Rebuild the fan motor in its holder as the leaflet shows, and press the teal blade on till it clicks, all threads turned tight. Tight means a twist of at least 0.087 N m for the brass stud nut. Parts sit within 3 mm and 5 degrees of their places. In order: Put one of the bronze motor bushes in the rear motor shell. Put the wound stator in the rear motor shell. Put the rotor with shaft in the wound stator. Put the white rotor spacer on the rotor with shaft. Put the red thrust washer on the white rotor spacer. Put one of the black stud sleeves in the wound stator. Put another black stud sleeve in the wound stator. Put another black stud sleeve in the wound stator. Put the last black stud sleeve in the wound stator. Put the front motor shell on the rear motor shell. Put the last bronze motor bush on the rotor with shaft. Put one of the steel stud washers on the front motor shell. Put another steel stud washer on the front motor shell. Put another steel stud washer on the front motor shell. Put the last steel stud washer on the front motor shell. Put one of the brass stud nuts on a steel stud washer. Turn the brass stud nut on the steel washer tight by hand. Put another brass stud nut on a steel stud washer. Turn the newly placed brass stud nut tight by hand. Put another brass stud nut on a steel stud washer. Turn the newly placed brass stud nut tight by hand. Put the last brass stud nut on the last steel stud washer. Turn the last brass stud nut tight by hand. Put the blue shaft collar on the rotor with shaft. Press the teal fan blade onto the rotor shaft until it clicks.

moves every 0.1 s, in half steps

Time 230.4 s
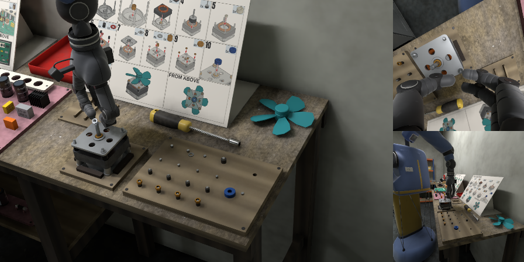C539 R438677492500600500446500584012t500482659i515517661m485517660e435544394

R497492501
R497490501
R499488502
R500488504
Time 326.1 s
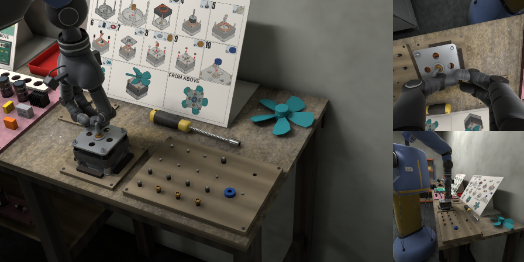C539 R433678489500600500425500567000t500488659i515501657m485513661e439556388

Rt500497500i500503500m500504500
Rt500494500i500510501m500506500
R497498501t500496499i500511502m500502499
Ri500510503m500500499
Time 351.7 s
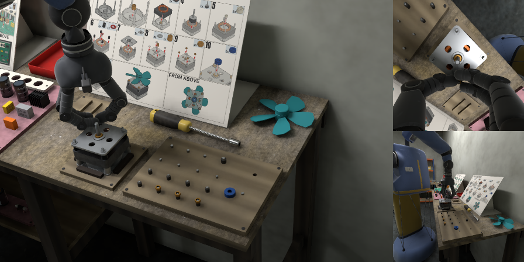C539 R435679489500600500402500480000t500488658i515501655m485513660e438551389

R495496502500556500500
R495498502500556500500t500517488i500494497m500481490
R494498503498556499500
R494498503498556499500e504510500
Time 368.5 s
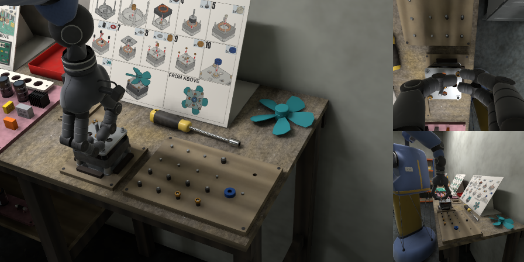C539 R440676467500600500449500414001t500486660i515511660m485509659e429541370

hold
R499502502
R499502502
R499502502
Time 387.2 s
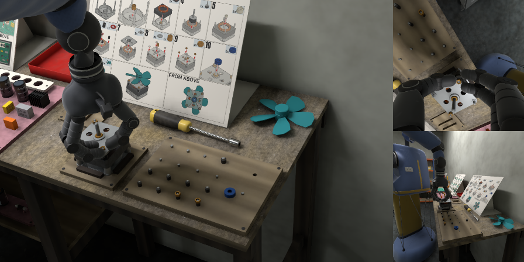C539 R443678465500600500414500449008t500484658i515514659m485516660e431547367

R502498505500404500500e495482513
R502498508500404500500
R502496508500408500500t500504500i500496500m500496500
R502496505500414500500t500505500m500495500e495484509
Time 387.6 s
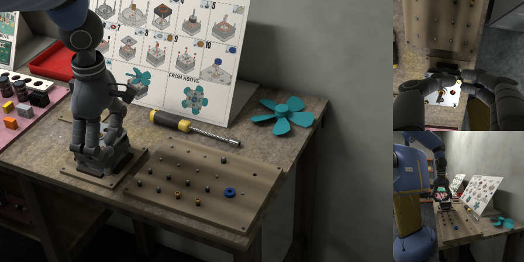C539 R444678466500600500468499405005t500486658i515513660m485514660e430543370

R500496504502428501500i500495500m500495500
Rt500499500i500495500m500495500
R497498501500504500500t500501499i500500499m500498499
R496498498498548499500t500504498i500499499m500497498e505512491
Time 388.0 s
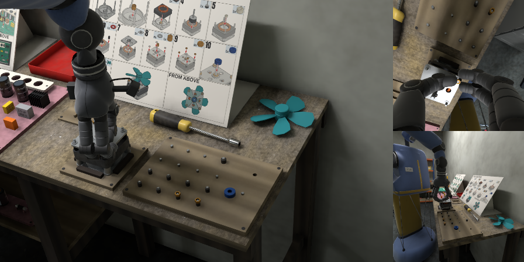C539 R444678466500600500483500401001t500486659i515509659m485512661e429541371

R496500498498580499500t500507496i500498498m500495496
R495500497501592498500i500497498m500494496e505522482
R493498496501594498500t500507496i500496498m500492496
R493498496498596499500
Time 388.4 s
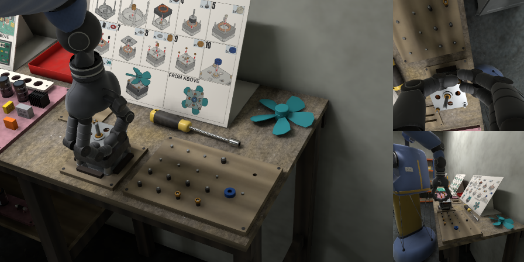C539 R444678465500600500425500434000t500488659i515506657m485513661e430545368

R492498498498596499500e507522488
R491498500498596499500t500507496i500499500e506520489
R493498501500596500500e506522489
R492498502500594500500
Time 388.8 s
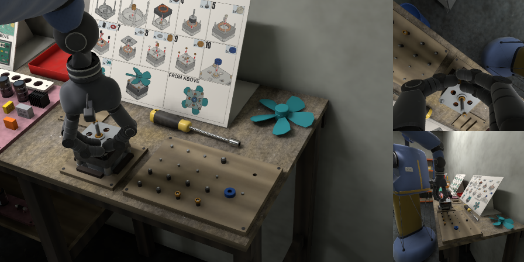C539 R442678464500600500400500501000t500488659i515505657m485513661e431549365

R492498502500594500500
R493500505498586499500t500507496m500490495e507518495
R494500506498572499500e505512498
R497498505500544500500e503508499
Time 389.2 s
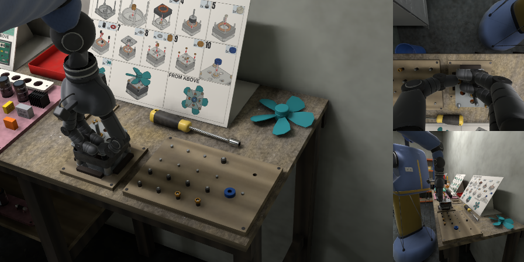C539 R441678464500600500415500552000t500488659i515505657m485513661e432552364

R498498504
hold
hold
R501498503498492499500t500503498m500495497
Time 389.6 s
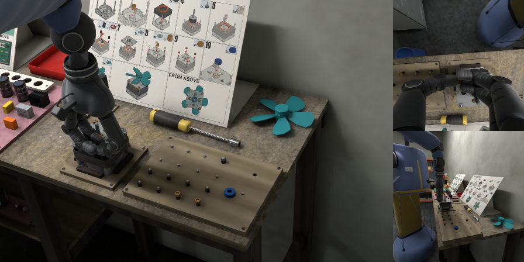C539 R441678464500600500418500558000t500488659i515505657m485513661e432553364

R501498503500480500500t500501500m500499500
R504498502500450500500t500498500i500502500m500501500
R504498500500420500500t500497500i500503500m500503500e496490503
R504498500500406500500t500495500i500505500m500505500
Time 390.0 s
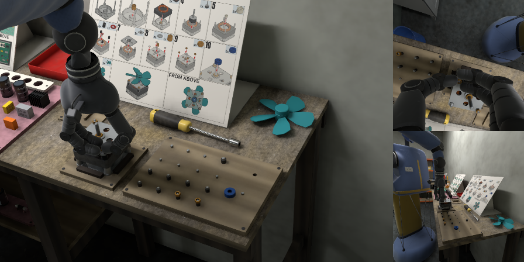C539 R442678464500600500402500518002t500486659i515506657m485515661e432551365

R504498502500404500500i500506501m500503500e494484506
R504498502500404500500i500506502m500500499
R505496503500404500500i500505502e495484509
R504498505500404500500i500504502
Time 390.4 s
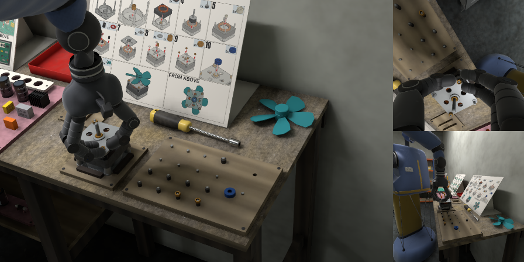C539 R443678464500600500410500456008t500483659i515512659m485516661e431547367

R502498505500404500500e495484509
R501496507502406501500
R501496507502408501500t500505500i500496501m500495500e494482511
R502498505500414500500t500506500
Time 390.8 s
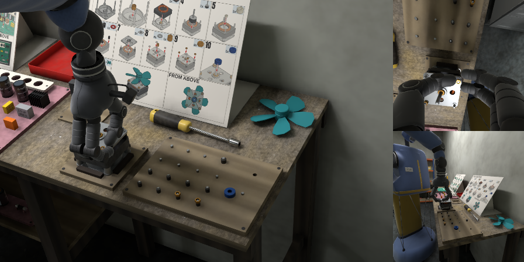C539 R444678466500600500468500405005t500486659i515513660m485514660e429543370

R501498507500428500500i500495500m500495500
R498498504t500499500i500495500m500494500
R497498501500504500500t500501498i500499499m500497498
R496498498501548498500t500504497i500498498m500496497e502512488
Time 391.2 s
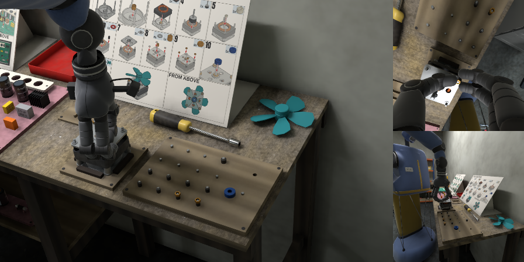C539 R444678466500600500483500401001t500486659i515509660m485512661e429541371

R496498498501580498500t500508495i500497497m500495496
R496498495498592499500m500494496
R493498496498594499500i500497499m500492496e507522483
R493498496500596500500t500507496e504518489
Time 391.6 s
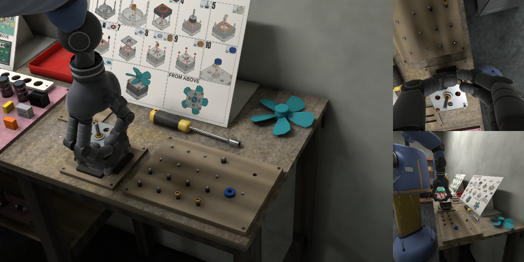C539 R444678465500600500431500428000t500488659i515506658m485513661e430545368

R492498498500596500500i500498500
R493498501498594499500
R492498502498594499500t500507496m500490495e507522490
R492498502500596500500
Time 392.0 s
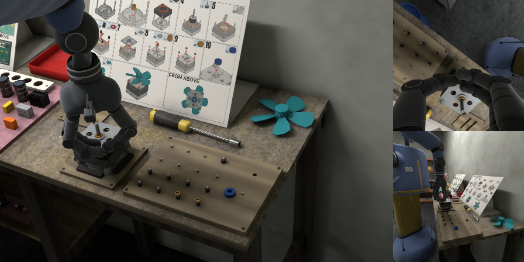C539 R442678464500600500400500500000t500488659i515504658m485513661e431549365

R492498502500594500500e506522489
R493498505498586499500
R494498506498572499500t500505497m500492496
Rt500502499m500497499
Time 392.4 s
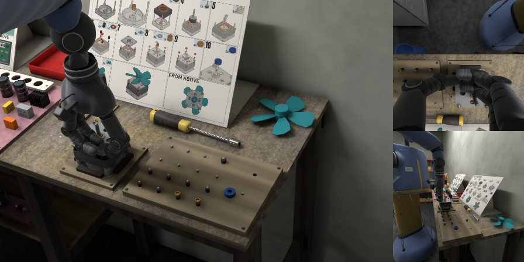C539 R441678464500600500417500555000t500488659i515504658m485513661e432553364

R501498503500496500500t500499500i500501500m500501500
R504498502500452500500t500498500i500502500m500502500e496490500
R504498500500420500500t500496500i500504500m500504500
R504498502500406500500t500495500i500507501m500504500e495484502
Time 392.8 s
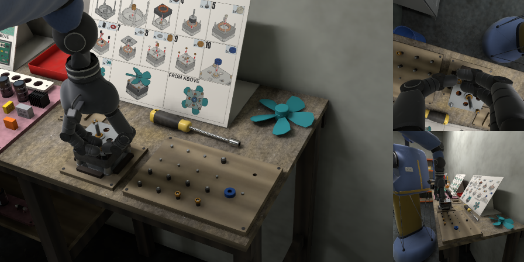C539 R442678464500600500403500526001t500487659i515506658m485515661e432551365

R504498502500406500500i500508501m500501499
R505496503500404500500i500506502m500499499e495484504
R505496503500404500500i500504502
R503496504500404500500e495484509
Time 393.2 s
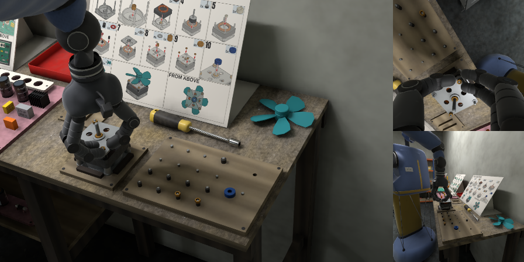C539 R444678465500600500414500449009t500483659i515514660m485516661e431547367

R502498505502406501500
R501498507502406501500t500501500i500501500e494482511
R501498507500406500500t500505500i500496500m500495500
R501498507500412500500t500506500i500495500m500494500
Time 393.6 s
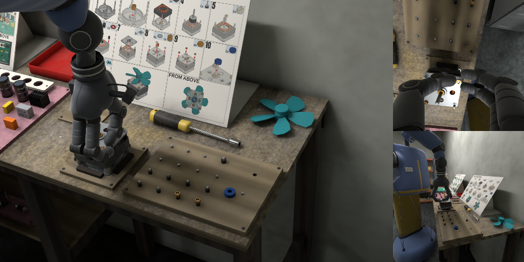C539 R444678466500600500468500405005t500485659i515513660m485514661e430543370

R499496506500428500500
Rt500501500i500495500m500499499
R497498501500506500500t500502498i500499499m500497498e499500497
R498498499500548500500t500504496i500498498m500495497e503510490
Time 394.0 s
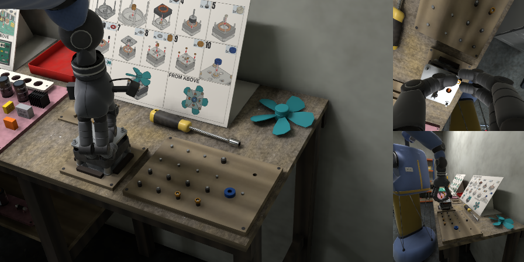C539 R444678466500600500483500401001t500487659i515508660m485512661e429541371

R497498496500580500500t500507495i500497497m500493496
R496498495498594499500e507524479
R496498495498594499500t500507496i500497499m500492496
R495498497498594499500e506522485
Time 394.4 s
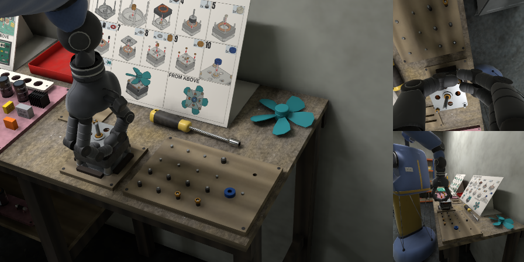C539 R444678465500600500425500434000t500488659i515505657m485513661e430546368

R492498498500596500500t500507496m500491496
R492498498498596499500e505520487
R493498501498594499500e506518489
R492498502498594499500
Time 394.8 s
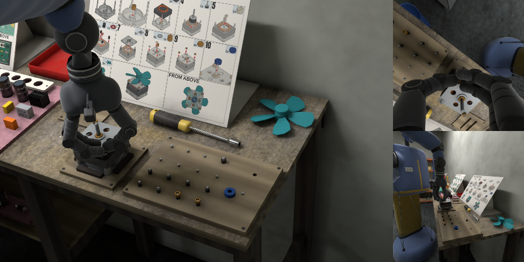C539 R442678464500600500400500500000t500488659i515505657m485513661e431549365

R492498502500594500500e506522489
R493500505500586500500
R494500506498572499500t500505497i500499500m500492496
Rt500502499m500497499
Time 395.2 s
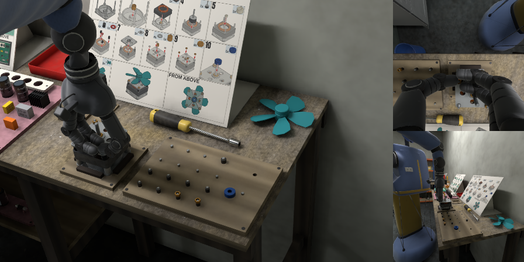C539 R441678464500600500417500555000t500488659i515504657m485513662e432553364

R498498504500496500500t500499500i500501500m500501500
R502498501500452500500t500497500i500503500m500502500e496492498
R504498500500420500500t500496500i500505500m500504500
R504498502500408500500t500496500i500507501e495482504
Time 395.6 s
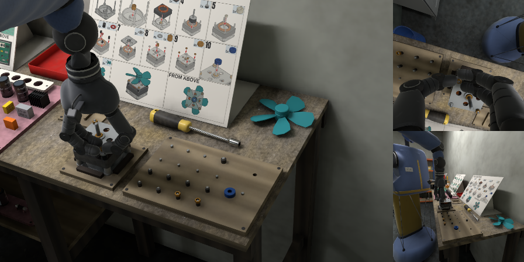C539 R442678464500600500402500518004t500485659i515508657m485515662e432552365

R504498502500404500500i500507502m500501499
R504496502500404500500i500506502e494484506
R505498503500406500500m500499499
R504496505502406501500i500502501e494484506
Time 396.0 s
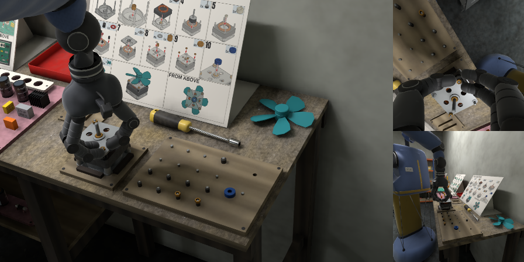C539 R443678465500600500414500449009t500484659i515514659m485516661e431548367

R502498505502404501500
R501498507500404500500
R501498507500406500500t500505500i500496501m500495500e495482513
R501496507500414500500m500494500
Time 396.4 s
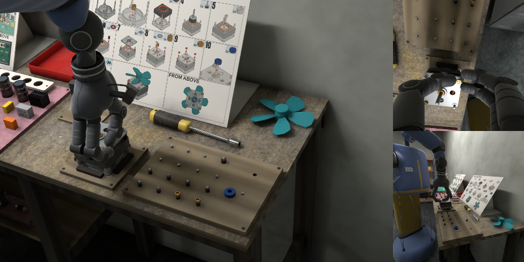C539 R444678466500600500468500405005t500486659i515513660m485514661e430543370

R499496506500430500500t500505500i500495500
Rt500499499i500494499m500499499
R500498500500504500500t500502498i500498499m500497498
R499498497500546500500t500504496i500498498m500495496e502512488
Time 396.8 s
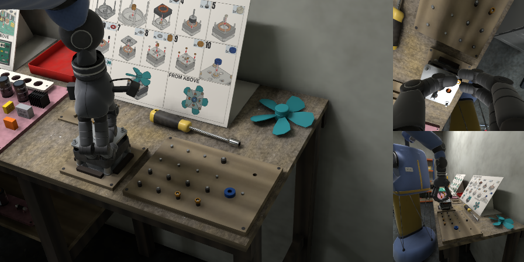C539 R444678466500600500483500401001t500487658i515508660m485512661e429542371

R497498496501580498500t500507496i500498497m500493496
R495498497501594498500e506522481
R493498496498594499500i500498499
R492498498498596499500t500507496i500498500m500492496
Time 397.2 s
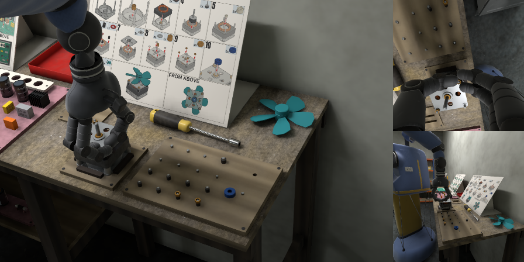C539 R444678465500600500424500435000t500488658i515506657m485513661e430545368

R492498498500596500500e504524484
R491498500500594500500m500491496e504520489
R490498501500594500500e506522489
R492498502500596500500e506522489
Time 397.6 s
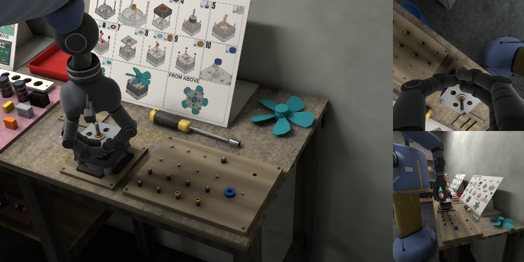C539 R442678464500600501400500500000t500488658i515505657m485513661e431549365

R491498504498594499500
R493498505498586499500
R494498506500572500500
R497498505500544500500
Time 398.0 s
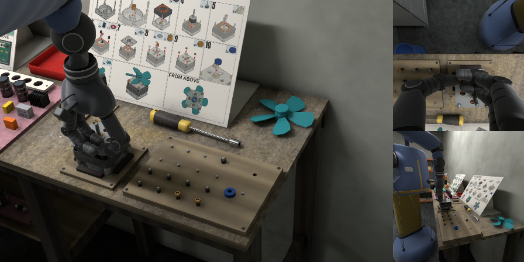C539 R441678464500600500417500556000t500488658i515505657m485513661e432554364

Re502502501
hold
hold
R501498503500492500500t500505497m500492496
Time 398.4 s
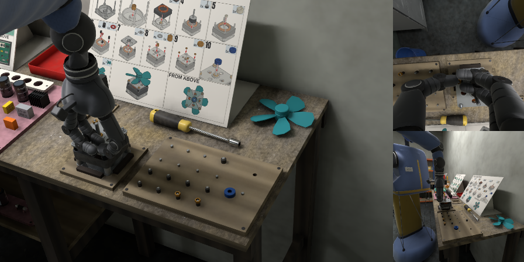C539 R441678464500600500418500558000t500488658i515505657m485513661e433553364

R502498501500480500500t500502499m500497499
R504498500500450500500t500499500i500501500m500501500
R504498500500420500500t500497500i500502500m500502500e494486503
R504498500500406500500t500496500i500504500m500504500
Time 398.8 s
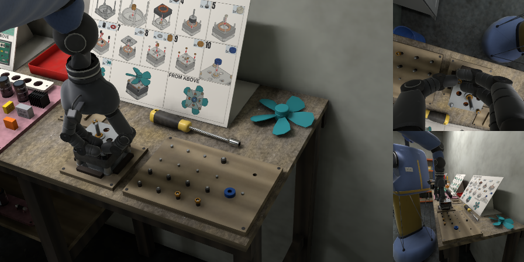C539 R442678464500600500402500518001t500487658i515506657m485515661e432552365

R504496502500404500500t500496500i500504500m500504500e494484506
R504496502500404500500i500506501m500501499
R503498504500404500500i500506502m500499499e496484507
R503498504500406500500i500505502
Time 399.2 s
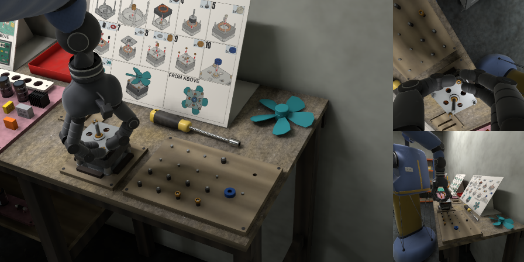C539 R443678464500600500410500456008t500484658i515511658m485517661e431548367

R503498506500406500500e497484510
R503498506502404501500i500502501
R501496507502406501500t500504500i500497501m500495499e494482511
R499498506500414500500t500505501i500496501m500494500
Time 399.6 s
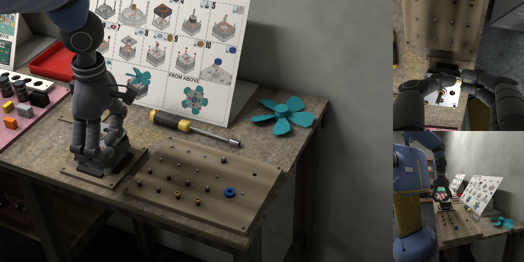C539 R444678465500600500468500405005t500485658i515513660m485514660e430543369

R499496506500428500500t500505500
Rt500499500i500495500m500495500
R500498500500504500500t500501498i500499499m500498498
R498498499501548498500t500504497i500498498m500496497e503512490
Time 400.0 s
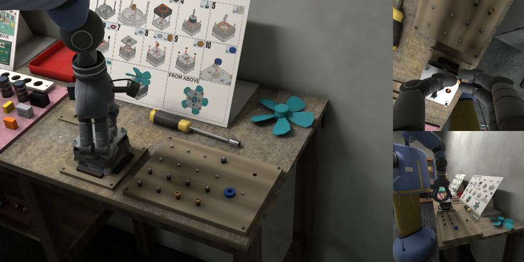C539 R444678466500600500483500401001t500486659i515509660m485511661e429542371

R496498498501580498500t500507496i500497497m500495496
R495498497498592499500t500507496
R495498497498596499500t500507496i500497499m500492496e507522488
R493498496500596500500
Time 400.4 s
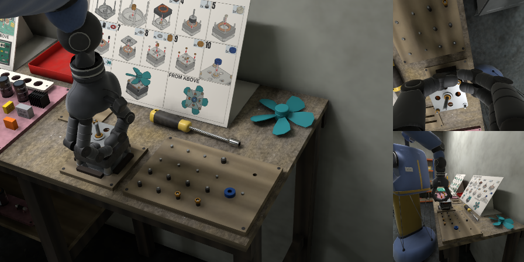C539 R444678465500600500424500435000t500488658i515506657m485513661e430546368

R492498498500594500500i500498500e504522484
R491498500498596499500t500507496m500490495e506520489
R493498501498596499500e507520492
R492498502500594500500
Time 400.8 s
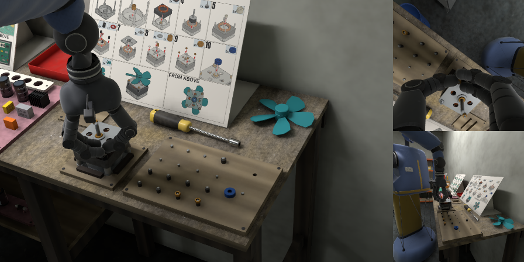C539 R442678464500600500400500501000t500488659i515504657m485513661e431550365

R492498502500592500500
R493498505498586499500e506518497
R494498506498574499500t500505497m500492496e504510500
Rt500502499m500497499
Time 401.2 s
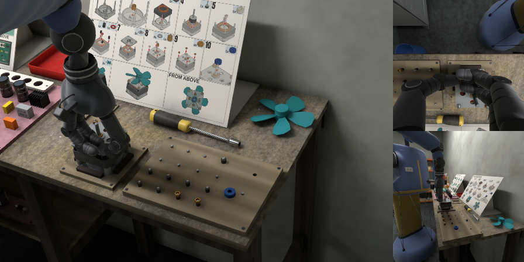C539 R441678464500600500415500552000t500488659i515504657m485513661e432553364

R501498503500496500500t500499500i500501500m500501500
R504498502500452500500t500498500i500502500m500502500
R504498500500420500500t500496500i500504500m500504500e496488503
R504498500500406500500t500496500i500507501
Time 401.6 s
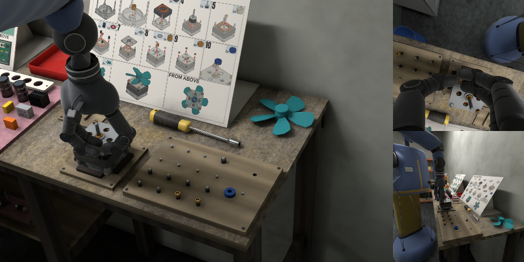C539 R442678464500600500402500518003t500486659i515507657m485516661e432552365

R504496502500404500500i500507502m500501499e495486504
R504498502500404500500i500506502m500499499
R504498505500406500500e495484509
R504498505500404500500i500503501
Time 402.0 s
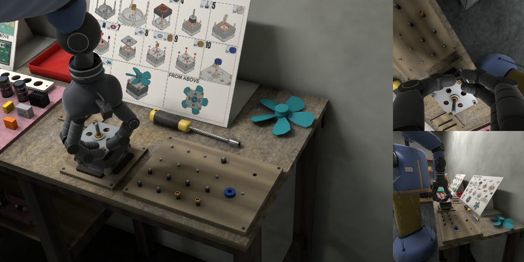C539 R444678465500600500414500449008t500484659i515513659m485516661e431548367

R502496505500404500500e495484509
R502496505502404501500
R501496507502406501500t500505500i500496500m500495499e494482511
R499498506500416500500m500494499
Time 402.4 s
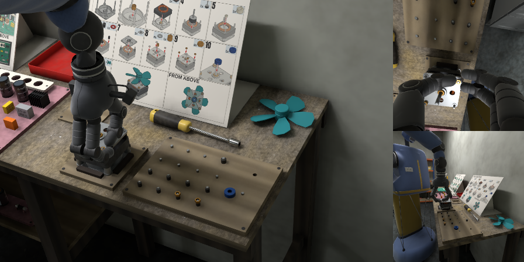C539 R444678465500600500461500408007t500485659i515514660m485515660e430544369

R499498506500430500500t500505500i500495500
R498498504500464500500t500499500i500495500m500499500
R497498501500504500500t500500499i500501500
R496498498500548500500t500503498i500499499m500497498e503512490
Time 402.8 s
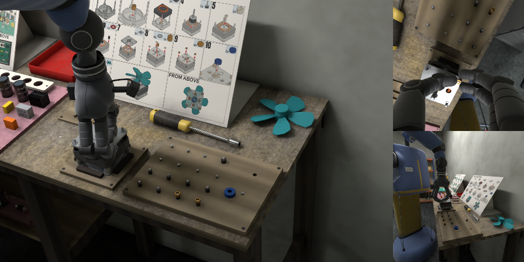C539 R444678466500600500488500401002t500486659i515509660m485512661e429542371

R497498496498580499500t500506496i500498498m500495497
R496498495498592499500t500507496i500496498m500494497
R493498496500594500500m500493496e505524482
R492498498500596500500i500498499e504520484
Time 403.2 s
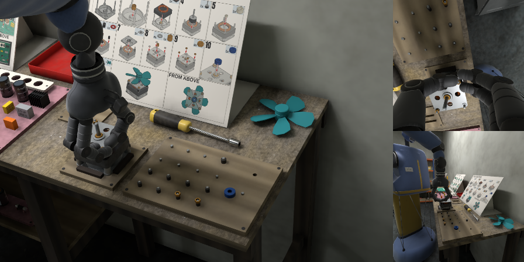C539 R444678464499600500424500434000t500488658i515507658m485513661e430546367

R491498500498596499500t500506497i500498499m500492496e507522488
R492498502498596499500m500491496e507524490
R492498502498594499500t500506497
R491500504498594499500
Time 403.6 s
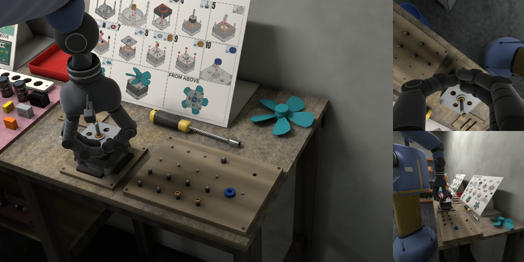C539 R442678464500600500400500491000t500489658i515505657m485513661e431550365

R493500505498594499500e507520492
R494500506500588500500e504516493
R494500506500572500500t500505497m500492496
Rt500502499m500497499
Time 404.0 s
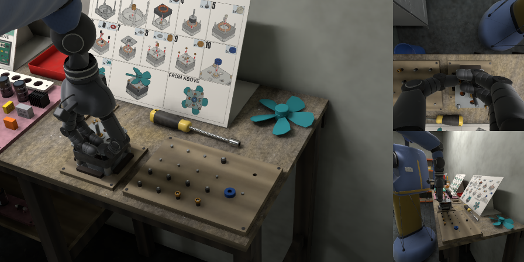C539 R441678464500600500416499555000t500489658i515505657m485514661e432553364

R502500505498496499500t500499500i500501500m500501500
R504500505500454500500t500497500i500502500m500502500
R505498503500420500500t500496500i500504500m500504500e496488503
R504496500500406500500t500496500i500506501m500503500
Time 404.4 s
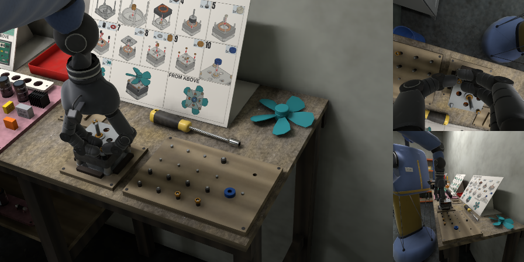C539 R442678464500600500402500518004t500485658i515508657m485516661e432552365

R502496501500404500500i500507502m500500499e495482504
R504498502500404500500
R505498503500404500500i500504502e496484507
R504498505502406501500
